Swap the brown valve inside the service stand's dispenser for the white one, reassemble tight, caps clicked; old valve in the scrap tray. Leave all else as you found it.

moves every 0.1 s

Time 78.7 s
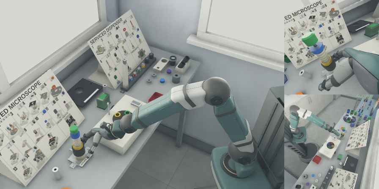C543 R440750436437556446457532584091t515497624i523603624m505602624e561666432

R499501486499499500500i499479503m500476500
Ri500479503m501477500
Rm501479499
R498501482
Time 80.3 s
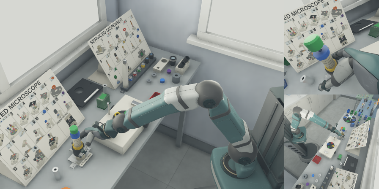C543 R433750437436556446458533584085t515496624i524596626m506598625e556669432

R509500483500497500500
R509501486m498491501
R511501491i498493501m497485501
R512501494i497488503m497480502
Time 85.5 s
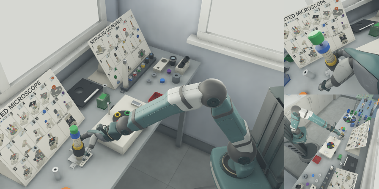C543 R437750433437555445455532583096t515497624i527609622m510613623e559667432

R512501497i495480505m495470503
Ri494476505m494467502
Ri494474505m495464501
Ri494472505m495461500
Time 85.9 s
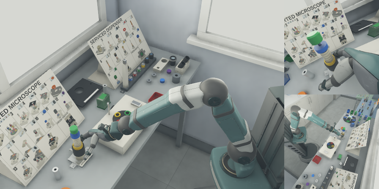C543 R438750434437555445455531584096t515497624i526609622m508612623e560666432

R509502494i494470504m496460499
R513502495498501498500i494469504m496458498
R517501497498502498500i494468503m496457497
R521501500498503498500i494467503m497457496
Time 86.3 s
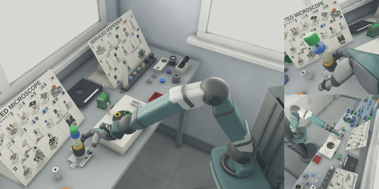C543 R440750436436555446456531584091t515497624i524604624m505602624e562665432

R520501501498503498500i495468502m499462495
R516501499i498475501m501492500
R515499500500500499500i499484500m502522505
R514487502503497498500i503513500m502529505
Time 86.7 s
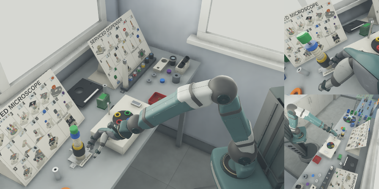C543 R448750437436556447458533585062t515496624i519572626m504574624e567663432

R511475502507494496500i504523500m502523502
R508469501509492495500i504522499
R507469500510491495500
R506475499508492495500
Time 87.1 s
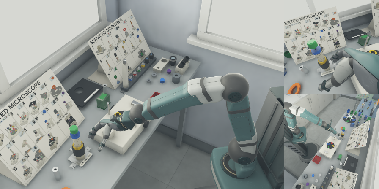C543 R453739438445566449451525584085t515496624i523596626m506597626e576659431

R505483499505495497500
R502491498503497499500i501501500
hold
R500500498
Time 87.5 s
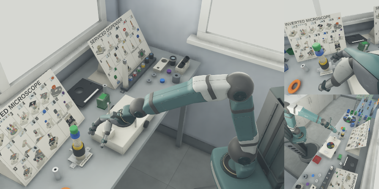C543 R454734438450570450448522582086t515496624i524597626m506597626e579659431

hold
hold
hold
hold
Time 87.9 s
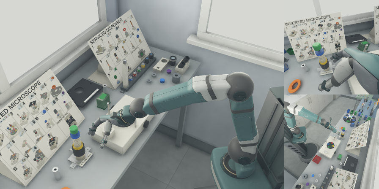C543 R454734437450570449448522582086t515496624i524598626m506597626e579659431

hold
hold
hold
hold
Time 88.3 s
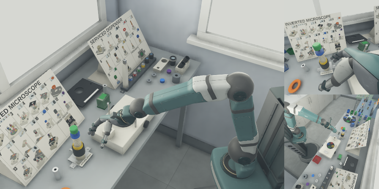C543 R454734437450570449448522582086t515496624i524598626m506597626e579659431

done
